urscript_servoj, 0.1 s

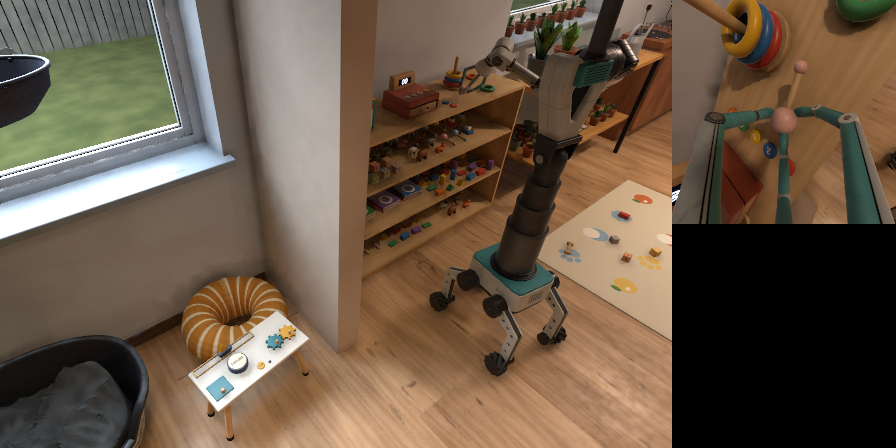R joints 38 30 -35 107 30 -87 -146, 711 -198 908, 56 11 -82, -82 -6 -57, 34, tips 0 -24 199, 21 12 199, -20 11 199. Torso joints 361. Base. Camera -848 1324 1726, 69 -36 -63, -46 -89 0
servoj([0.6689, 0.5274, -0.6027, 1.8634, 0.5291, -1.5106, -2.5477])
rq_move(205)
set_thumb([0.000, -0.024, 0.199])
set_index([0.021, 0.012, 0.199])
set_middle([-0.020, 0.011, 0.199])
set_torso([0.361])
set_base([0.000, 0.000, 0.0000])

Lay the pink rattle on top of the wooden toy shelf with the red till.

servoj([0.6438, 0.5295, -0.6145, 1.8364, 0.5085, -1.4573, -2.5526])
rq_move(227)
set_thumb([0.001, -0.014, 0.197])
set_index([0.008, 0.004, 0.195])
set_middle([-0.009, 0.004, 0.195])
